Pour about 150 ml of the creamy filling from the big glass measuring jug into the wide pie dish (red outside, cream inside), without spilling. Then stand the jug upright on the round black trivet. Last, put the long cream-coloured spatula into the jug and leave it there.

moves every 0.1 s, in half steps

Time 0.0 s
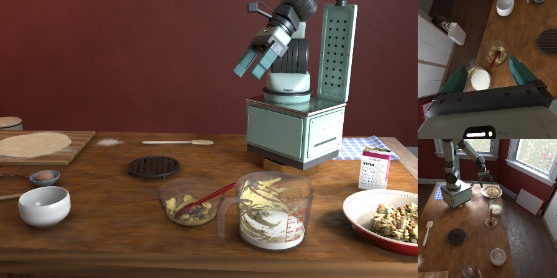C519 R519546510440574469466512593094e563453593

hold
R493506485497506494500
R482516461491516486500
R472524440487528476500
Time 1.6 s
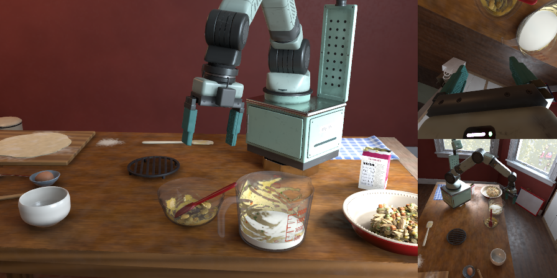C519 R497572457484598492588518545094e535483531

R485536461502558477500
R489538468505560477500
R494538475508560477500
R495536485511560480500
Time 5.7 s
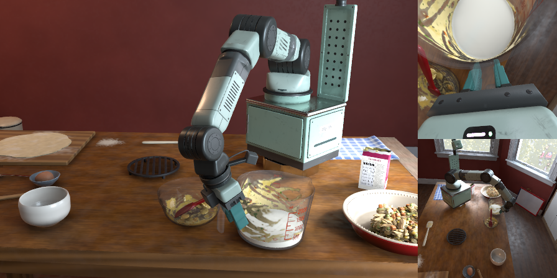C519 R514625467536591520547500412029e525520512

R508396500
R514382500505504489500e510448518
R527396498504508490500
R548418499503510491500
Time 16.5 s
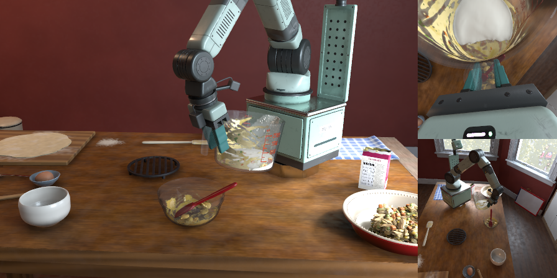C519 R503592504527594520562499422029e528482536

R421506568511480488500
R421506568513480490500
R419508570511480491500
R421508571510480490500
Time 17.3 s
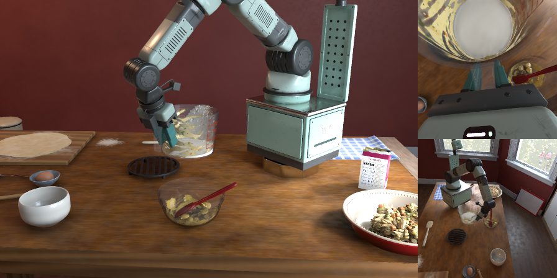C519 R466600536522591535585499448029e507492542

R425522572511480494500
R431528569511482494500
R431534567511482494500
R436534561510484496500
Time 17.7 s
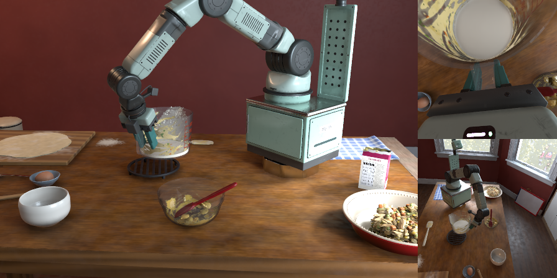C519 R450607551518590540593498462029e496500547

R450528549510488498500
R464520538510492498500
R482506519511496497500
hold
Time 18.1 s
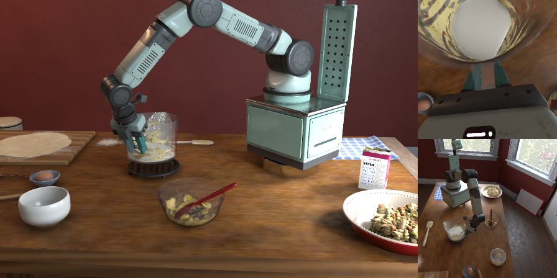C519 R441614559515590541595499469029e491506551

hold
R501490499511500497500
R501490501514500497500
hold
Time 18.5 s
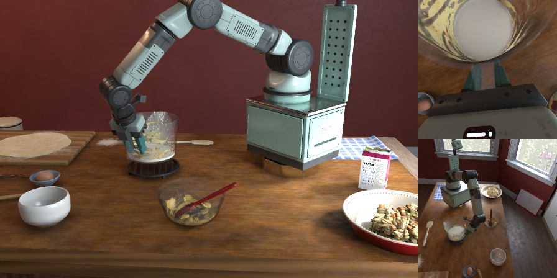C519 R441614559515589543595499469029e491507550

R501492501511500497500
R500492500511500497500
hold
hold
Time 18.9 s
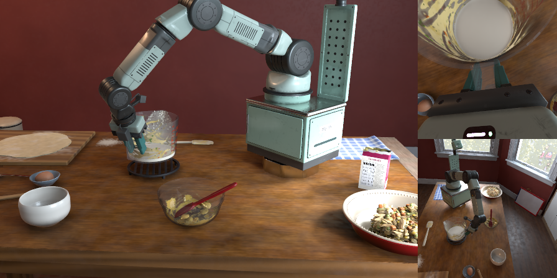C519 R441614559515588544595500469029e491507549

hold
hold
R503490503511500497500
R502490504
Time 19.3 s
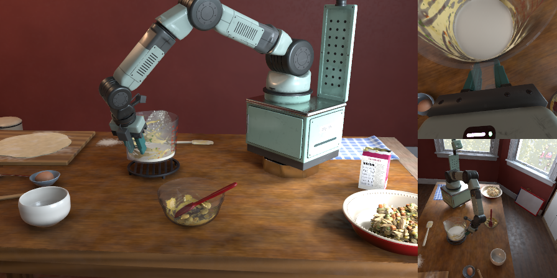C519 R441614559515588545595500469029e491507549

hold
hold
hold
R501502501
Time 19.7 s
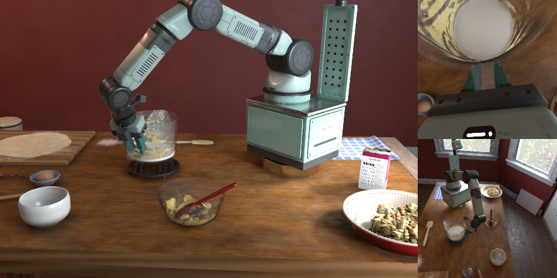C519 R441614559515588545595500469029e491507549

R503514503
R503522503
R501520501
R501516501
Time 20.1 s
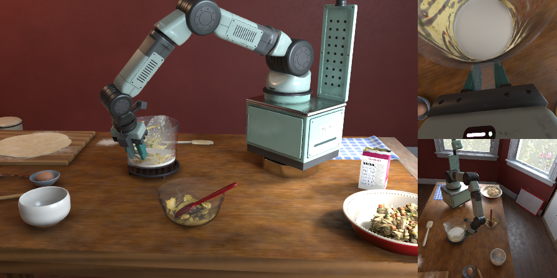C519 R441619559515588545595500469029e490511548

R501514501
R501508501
R503510503500500500533
hold
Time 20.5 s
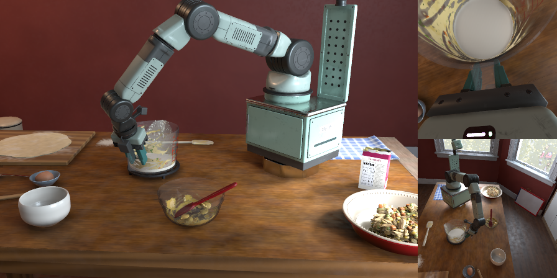C519 R441623559514589543595500469029e489513548

hold
hold
hold
hold
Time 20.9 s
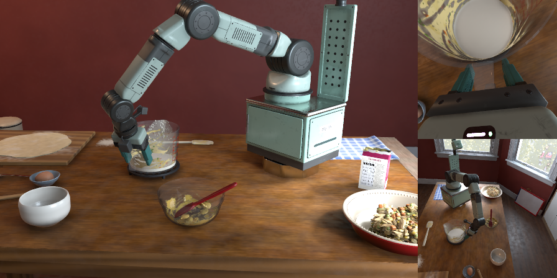C519 R442623560514588545595500469062e489513548

R500502500
hold
hold
hold
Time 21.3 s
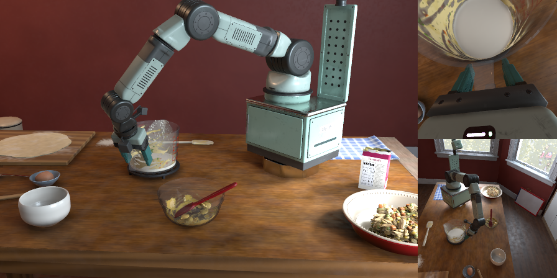C519 R442623560514588545595500469062e489513548

hold
hold
R500502497
hold
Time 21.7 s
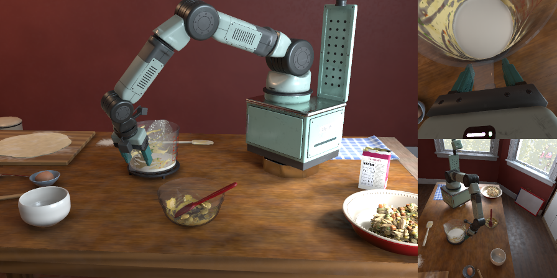C519 R442623559515588545595500469062e489514548

hold
hold
R495474487
R491446475
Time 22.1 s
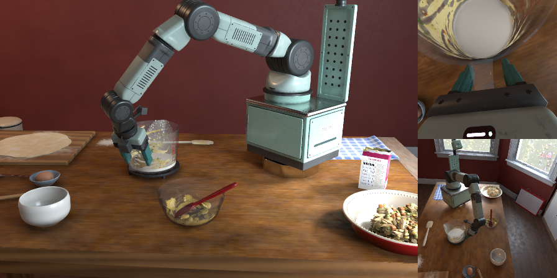C519 R441621558515588545595500469062e489513548

R486420459
R483404451500498500500
R485400461499494499500
R487406482494488497500
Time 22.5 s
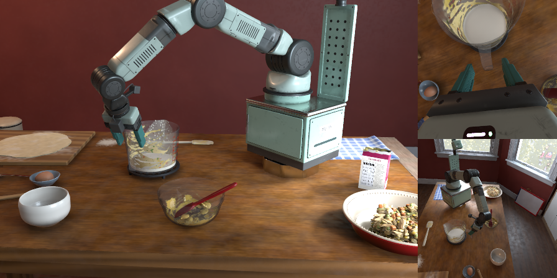C519 R438602549514588545596500471062e493504547

R493434524490474496500e523440528
R500462566486460495500
R506480597484450496500
R508486616483442498500
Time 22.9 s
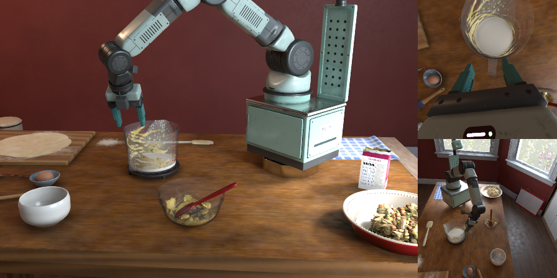C519 R437592559507592539600495494062e498489558

R511492621484438496500
R510494623487438499503
R510496620490438502500
R510498623492436503500
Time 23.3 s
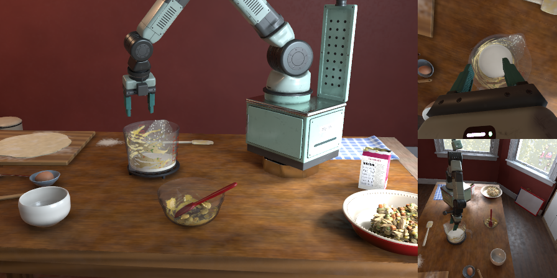C519 R440590589490596527589497545065e503476579

R510502620493436504500
R508504619496438507500
R507512617499440507500
R508524619502440510500
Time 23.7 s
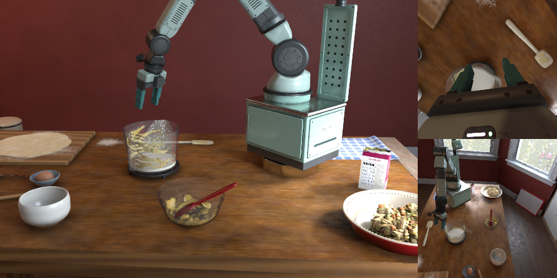C519 R442591615475596515558502581065e508472602

R509540612503442511503
R509556606503446511500
R509576597506454511500
R506592583506460511503
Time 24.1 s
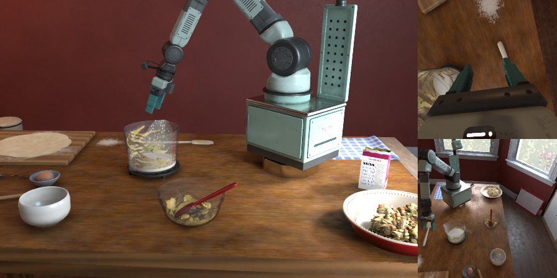C519 R444604638463593505521503598068e508480628

R501604562504468510500e453578552
R500612552504476507500e434586520
R495600531503484506500e435580501
R488578521504492504500
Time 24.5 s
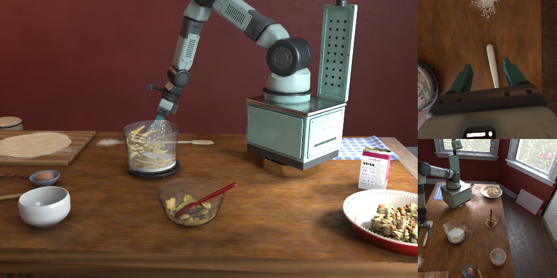C519 R443626649457590500501501600069e497498637

R489544512501496501500
hold
hold
R499500499
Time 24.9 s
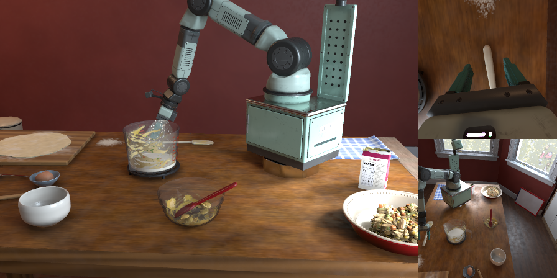C519 R442632650456590499499500600069e494503637

hold
R494512500
R489526500500500500494
R486528500
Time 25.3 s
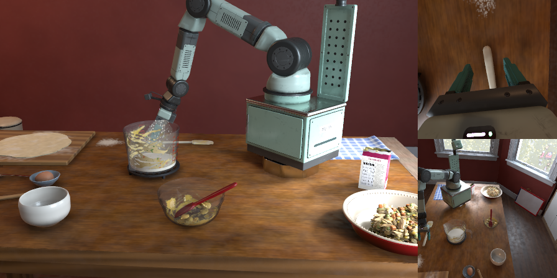C519 R441634650456590499499500600069e493506637

R489522500501500501486
R493514502
R496510502500500500492
R496506502
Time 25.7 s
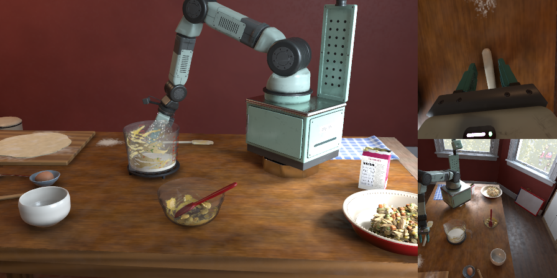C519 R439638651456590500499500600047e490509636

R497506500
hold
hold
R500502500500500500460
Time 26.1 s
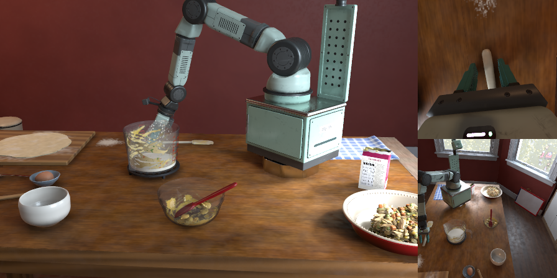C519 R438639651456590500499500600047e490510636

R500502500500500500460
R499502501500500500467
hold
R499502499
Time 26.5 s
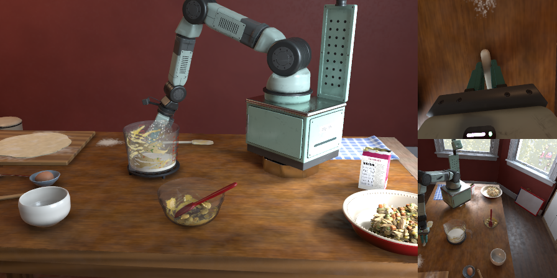C519 R438639651456590500499500600019e490510637

hold
hold
R500482500
R499458499
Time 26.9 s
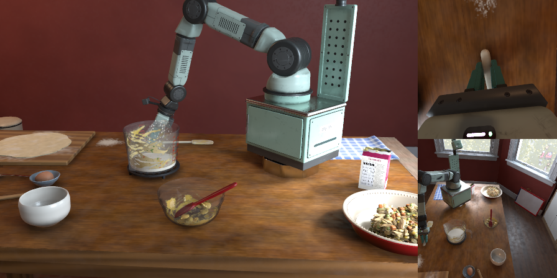C519 R438637651456590500499500600019e491509637

R496434496
R491416489500502500500
R477402472500502503500
R465402455499502507500
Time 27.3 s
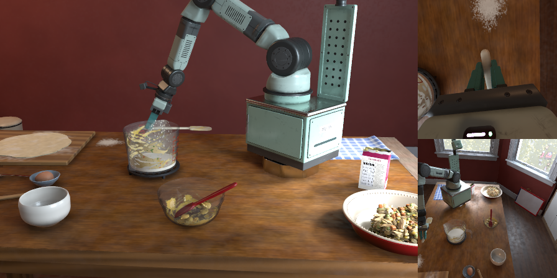C519 R436620648455589500500500600019e499496637

R452404443500504511500
R446408435500504514500
R448412433500504517500
R449410432500504520500
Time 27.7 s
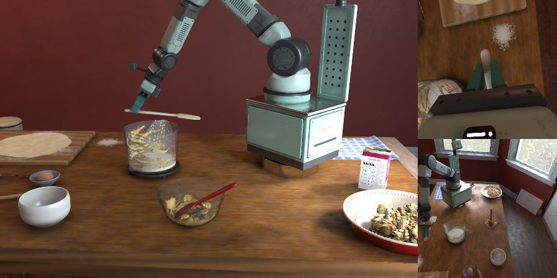C519 R425600634446584502504500600019e502483622

R452406432502504521500
R455404432500504523500
R458406432501504525500
R460406429503504528500
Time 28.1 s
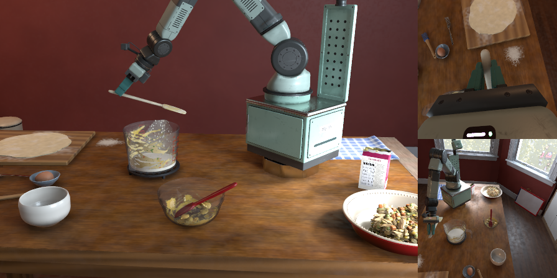C519 R415579619432573504507501600019e505474601

R459410419503504531500
R459420413503506531500e519490396
R459436410503506531500e513504394
R464454416503506528500e506520387
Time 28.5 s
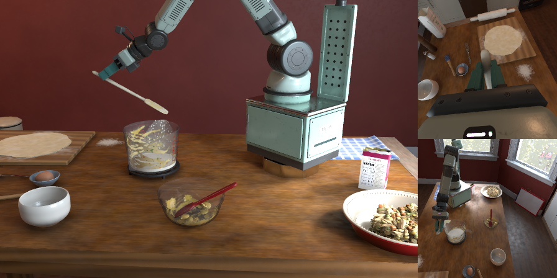C519 R407563603419558508510500599019e510471578

R470468424502504524500e503528392
R478480440502502518500e502530411
R488490466502502510500
hold
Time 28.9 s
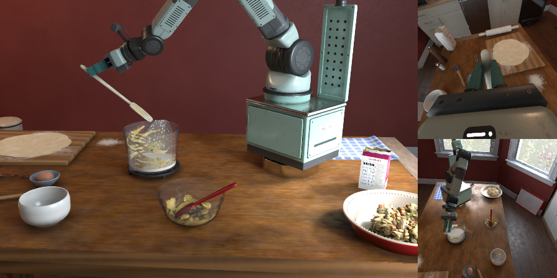C519 R401556588411543512513500599019e511477560

hold
R500502500
R501504499
R508520500
